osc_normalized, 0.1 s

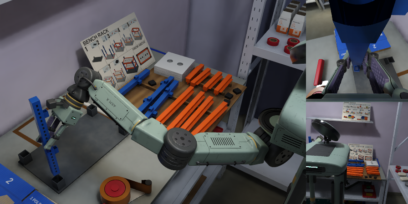R 838 422 246, 21 68 -70, 96 -29 0, 24. Base. Camera 134 876 1043, 42 -65 -63, -83 -56 2

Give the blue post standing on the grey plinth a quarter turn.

[-0.008, -0.005, -0.001, 0.010, -0.007, 0.099, 0.76, 0.000, 0.000, 0.000]
